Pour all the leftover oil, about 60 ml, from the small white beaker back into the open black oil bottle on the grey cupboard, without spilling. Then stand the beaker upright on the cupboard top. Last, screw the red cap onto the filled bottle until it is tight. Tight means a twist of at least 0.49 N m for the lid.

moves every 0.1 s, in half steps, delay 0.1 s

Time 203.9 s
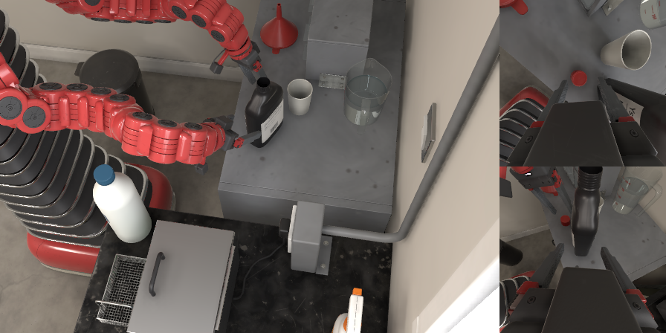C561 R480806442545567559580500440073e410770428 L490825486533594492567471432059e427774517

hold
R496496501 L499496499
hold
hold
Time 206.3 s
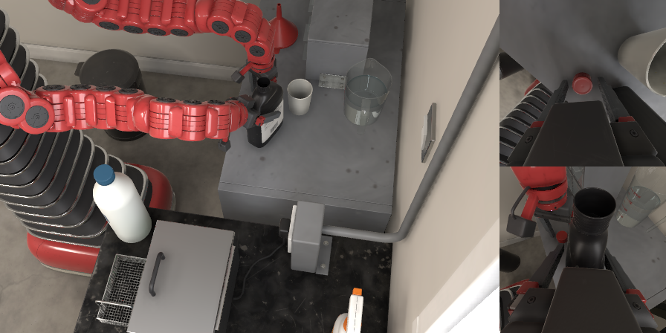C561 R492810459544567559580500440073e414771433 L491837486500600500572500430053e442763497

R497496500499500499494
L497498500500500500494
R497498500500498500494
L497496500500500500494
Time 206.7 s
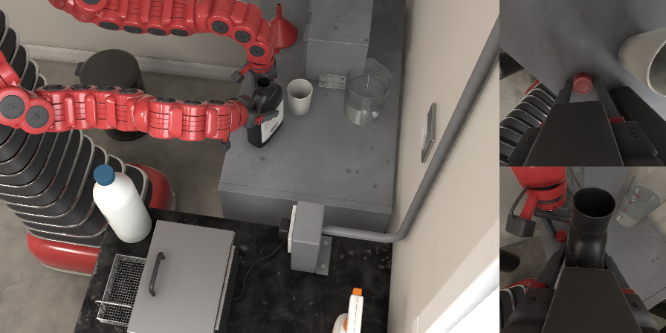C561 R492810459545567559580500440057e414771433 L490837486500600500572500430041e442763497

R497498500500500500494
L499498501500500500494
R496498501500500500494 L499498501
L499498501500500500494
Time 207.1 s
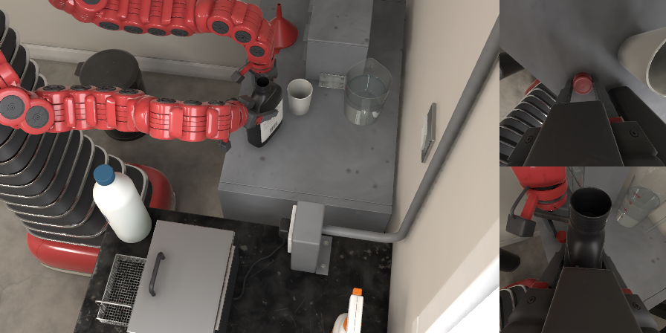C561 R492810459544567560580500440056e414771433 L490837486500600500572500430039e442763497

R499498501500500500500
hold
hold
L496488501500498497500
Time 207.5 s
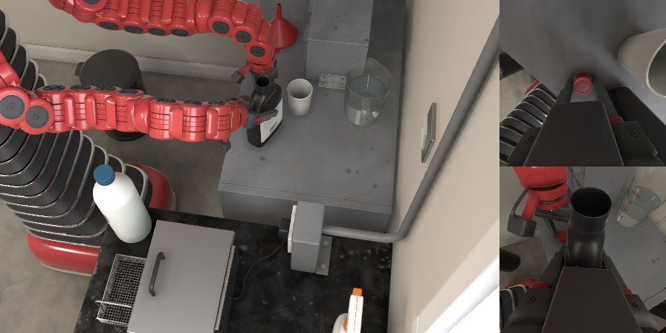C561 R492810459544567560580500440056e415771432 L490837486500600500572500430039e442763496

L496474501499496496500e494496508
L493452504497488494500e487478509
L493432507499480496500e486456502
L490414507500468497500e485440495
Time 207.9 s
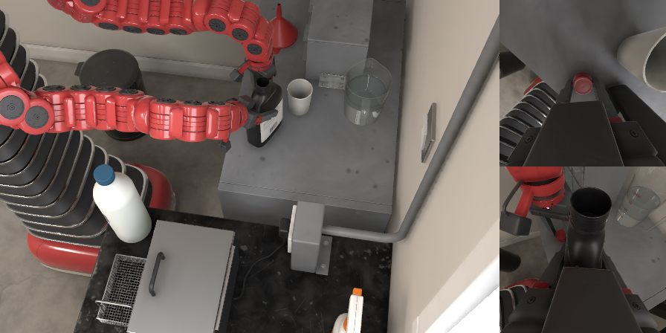C561 R492810459544567560580501440056e415771432 L490834486502600500573499432039e441763498

R497498500 L487404504500460500500e493436493
L486400499499456501500e503438492
R499498501 L489400494499454501500
L491400484500452503500
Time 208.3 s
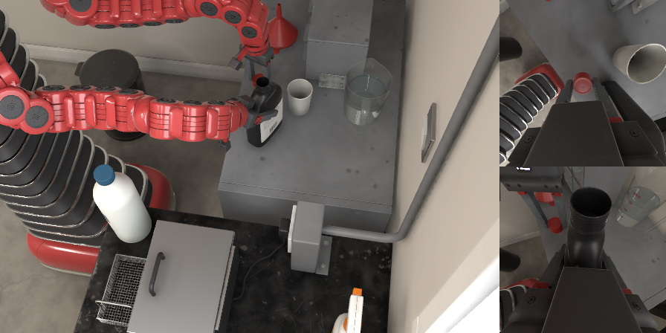C561 R492810459544567560580500440056e415771433 L489819487503600500586497448039e438753499

L494400476500452503500e507422445
L496400466500452503500e509412424
L496400457500452503500e506404415
L499402446500452503500e508394408
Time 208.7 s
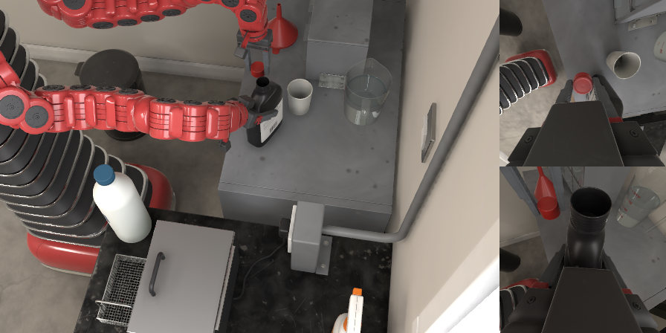C561 R492810459544567560580501440056e415771432 L488800482502600500597498477039e438737488

L502402441500454503500e509378410
Re503500494 L507404434500456503500e512368421
Re505500493 L508410435501460501500e514378438
L508426447503468500500e514408460
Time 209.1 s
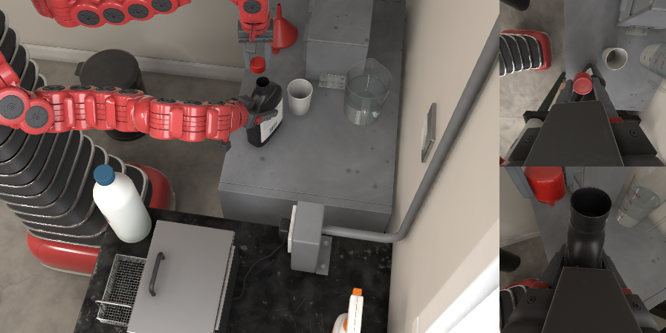C561 R492810459544567560580500440056e415770432 L489784472500600499600500504039e440716475

L506444462501476499500
L502468482
L499484493
hold
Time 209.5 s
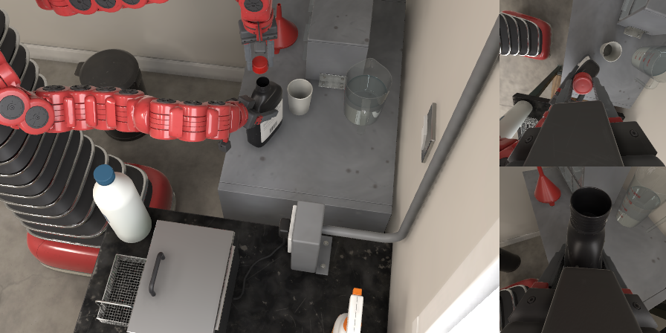C561 R492810459544567560580501440056e415771432 L490775465501600500598499517039e441709471

hold
R499498501
hold
hold
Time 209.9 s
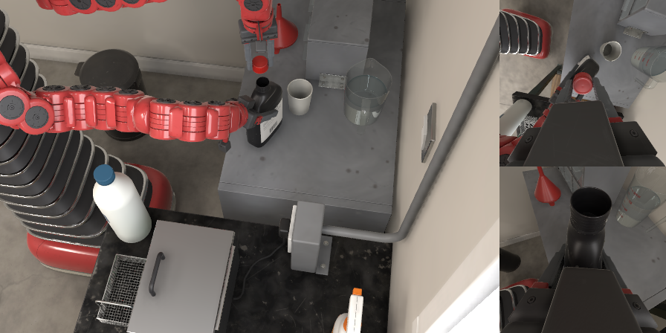C561 R492810459544567560580501440056e415771432 L490775465500600500598500518039e441709471

hold
hold
L499500499500492500500
L497502494500486500500
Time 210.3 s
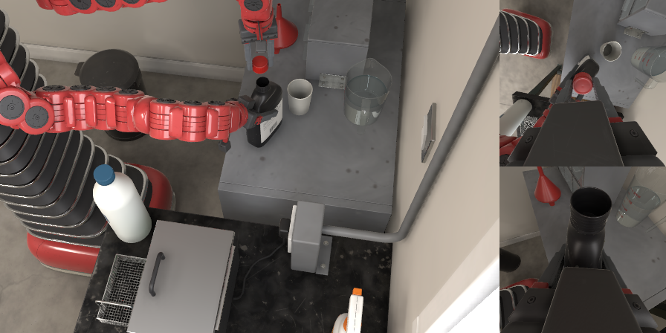C561 R492810459544567560580501440056e415771432 L490775465500600500598500518039e441709471

L499506490500474500500
L499508487500466500500
L499508484499460501500
L501508483499458501500
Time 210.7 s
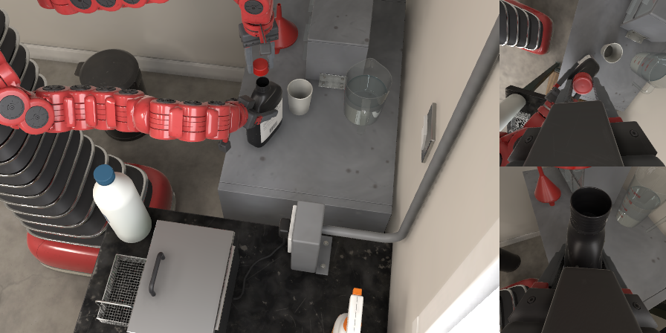C561 R492810459544567560580501440056e415771432 L490777463500600501595500533039e442709471

L501508483499458499500
L502508485499458499500
L500512489499460499500
L500514492499464499500
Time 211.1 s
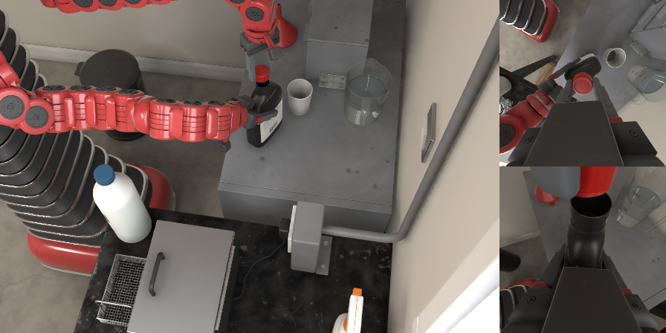C561 R492810459544567560580500440056e415771432 L491779460500600500584500555039e442709470

L499514496500470500500
L497512497500478500500
L493506498500480500500
L492504497500478500500
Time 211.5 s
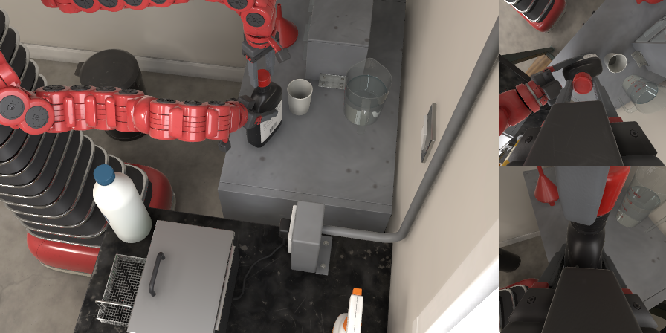C561 R492810459544567560580500440056e415771432 L491781459500600500573500568039e442710469

L493502495500476500500
L496502496500474500500
L499504496499474501500
L501504499499474501500
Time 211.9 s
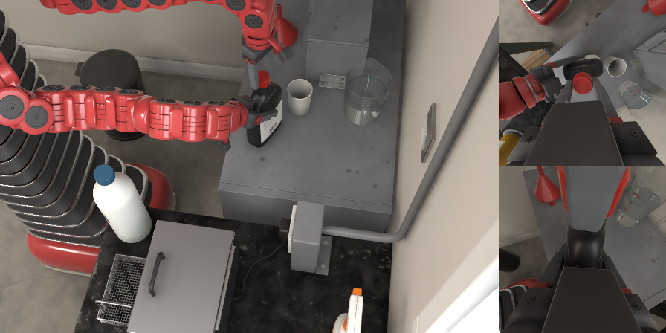C561 R492810459544567560580500440056e415771432 L491781458501600500564499577039e442711469

L501504501499474501500
L500500506500474500500
L495498507500474500500
L493498507500476500500
